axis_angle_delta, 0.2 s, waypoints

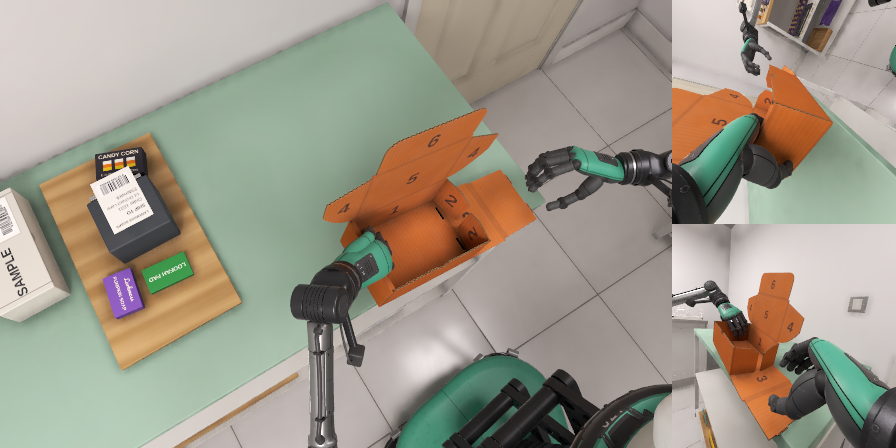R 438 -243 91, 17 75 -64, 76 31 57, 47, tips 15 17 124, 21 78 125, 4 79 125, -12 81 122, -28 83 109. L 554 107 92, 43 -14 -89, 24 97 -4, 12, tips 12 -34 123, 21 -62 124, 5 -61 124, -13 -61 122, -27 -62 109. Base. Camera 393 317 962, 26 -24 -94, -63 -78 2

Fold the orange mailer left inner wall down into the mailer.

right position: -0.2 -0.3 -0.5; rotation: -0.20 -0.86 0.47 8.6; gripper: 5.2; thumb: 0.0 -0.3 0.0; index: 0.0 0.3 0.0; middle: 0.0 0.1 0.0; ring: 0.0 0.0 0.0; little: 0.0 0.1 0.0
left position: -1.3 -2.8 2.1; rotation: 0.28 0.96 0.07 4.0; gripper: 2.6; thumb: 0.3 0.9 0.1; index: 0.0 -0.5 0.1; middle: 0.0 -0.6 0.1; ring: 0.0 -0.7 0.0; little: 0.0 -0.8 0.0
base: 0.0 0.0 0.0
